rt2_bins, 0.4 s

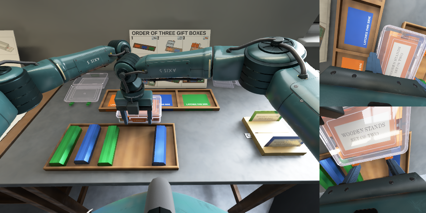R 455 78 89, 1 -1 -100, 0 -100 1, 74. L 597 79 89, 1 -28 -96, -100 0 -1, 0. Base. Head 0 43. Camera 113 0 478, 73 0 -68, 0 -100 0

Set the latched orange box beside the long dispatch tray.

0 128 128 128 128 128 128 83 128 128 128 128 128 128 254 128 176 128 128 128
